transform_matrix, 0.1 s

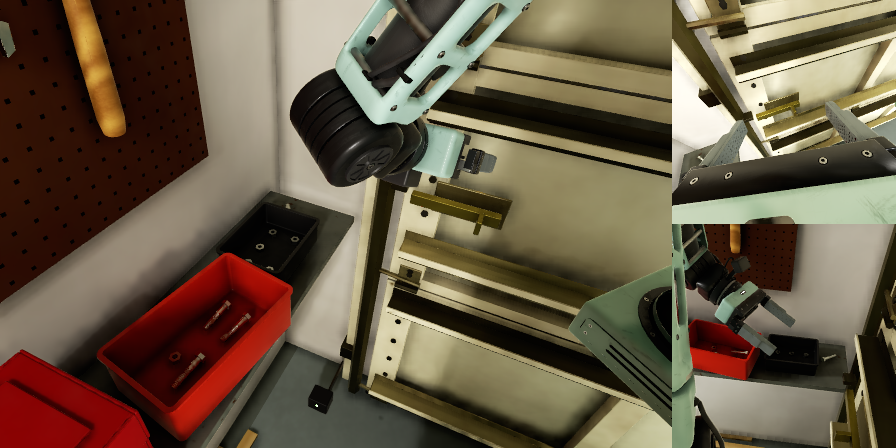R 529 11 332, 35 -83 -43, -89 -44 12, 110. Camera 170 347 584, 69 -36 -63, -43 -90 6
matrix: 0.291 -0.889 0.353 0.529 -0.344 -0.441 -0.829 0.011 0.893 0.120 -0.434 0.332; gripper: 0.110

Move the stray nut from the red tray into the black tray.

matrix: 0.418 -0.838 0.350 0.532 -0.399 -0.515 -0.758 0.040 0.816 0.178 -0.550 0.322; gripper: 0.070
